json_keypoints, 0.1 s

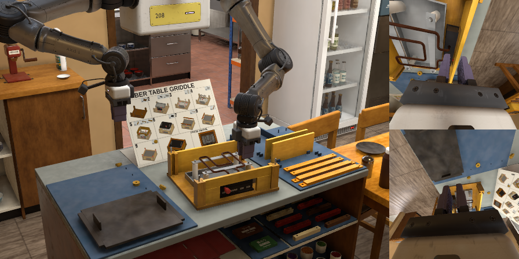R 342 -339 334, 1 -1 -100, -99 10 -1, 13. L 464 57 164, 1 0 -100, 100 -9 1, 20. Base. Camera 1614 -820 846, -80 47 -38, 51 86 0
{"right": {"points": [341.0, -338.5, 453.8, 357.9, -340.9, 333.9, 325.4, -337.5, 333.7]}, "left": {"points": [463.0, 57.6, 283.6, 483.3, 55.8, 163.7, 443.9, 59.2, 163.5]}, "base": [0.0, 0.0, 0.000]}

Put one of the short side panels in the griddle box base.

{"right": {"points": [340.9, -338.4, 453.8, 357.7, -340.9, 333.9, 325.2, -337.5, 333.7]}, "left": {"points": [444.7, 103.9, 295.6, 467.9, 102.8, 175.6, 421.5, 106.5, 175.6]}}
